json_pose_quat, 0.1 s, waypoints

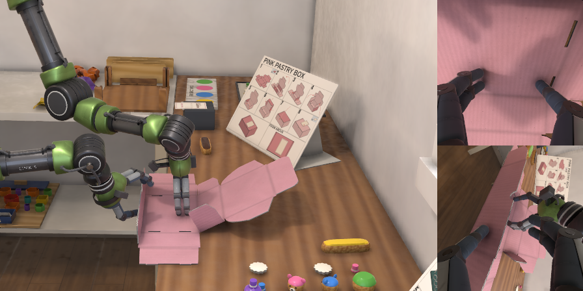R 421 -59 943, 56 69 -45, 30 34 89, 65, tips 0 -44 145, 12 38 147, -12 38 147. L 528 44 879, 8 -1 -100, 0 100 -1, 84, tips 0 51 145, 12 -50 146, -12 -49 147. Base. Camera 555 -1640 1690, 4 93 -36, 100 -3 3
{"right": {"position": [0.421, -0.059, 0.943], "rotation": [0.171, 0.293, 0.801, 0.494], "gripper": 0.065, "thumb": [0.000, -0.044, 0.145], "index": [0.012, 0.038, 0.147], "middle": [-0.012, 0.038, 0.147]}, "left": {"position": [0.528, 0.044, 0.879], "rotation": [0.041, 0.002, 0.999, -0.007], "gripper": 0.084, "thumb": [0.000, 0.051, 0.145], "index": [0.012, -0.050, 0.146], "middle": [-0.012, -0.049, 0.147]}, "base": [0.000, 0.000, 0.000]}

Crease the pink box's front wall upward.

{"right": {"position": [0.407, -0.082, 0.940], "rotation": [0.132, 0.208, 0.810, 0.532], "gripper": 0.068, "thumb": [0.000, -0.046, 0.145]}, "left": {"position": [0.524, 0.045, 0.865], "rotation": [0.037, -0.002, 0.999, -0.006], "gripper": 0.085, "thumb": [0.000, 0.049, 0.146], "index": [0.012, -0.055, 0.147], "middle": [-0.012, -0.050, 0.147]}, "base": [0.000, 0.001, 0.000]}
